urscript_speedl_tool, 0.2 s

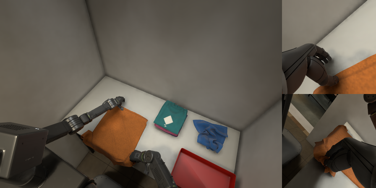R -51 1032 266, -7 100 2, -94 -7 33, 0, tips 13 38 102, 19 48 105, 3 49 106, -11 43 102, -23 45 92. L -171 1051 731, 5 99 15, -33 16 -93, 44, tips 11 -11 104, 18 -67 105, 3 -68 106, -11 -68 102, -23 -70 92. Base. Camera 1069, -1 78 62, 100 1 0

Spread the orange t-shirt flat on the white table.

speedl(in_tool([0.011, 0.005, -0.005, 0.00, -0.02, 0.00]), a=5) # right
rq_move(255) # right
set_thumb([0.000, 0.000, 0.000]) # right
set_index([0.000, 0.000, 0.000]) # right
set_middle([0.000, 0.000, 0.000]) # right
set_ring([0.000, 0.000, 0.000]) # right
set_little([0.000, 0.000, 0.000]) # right
speedl(in_tool([-0.005, 0.011, -0.012, 0.02, 0.00, 0.00]), a=5) # left
rq_move(120) # left
set_thumb([0.003, -0.007, 0.003]) # left
set_index([0.000, 0.000, 0.000]) # left
set_middle([0.000, 0.000, 0.000]) # left
set_ring([0.000, 0.000, 0.000]) # left
set_little([0.000, 0.000, 0.000]) # left
set_base([-0.008, 0.000, 0.00])
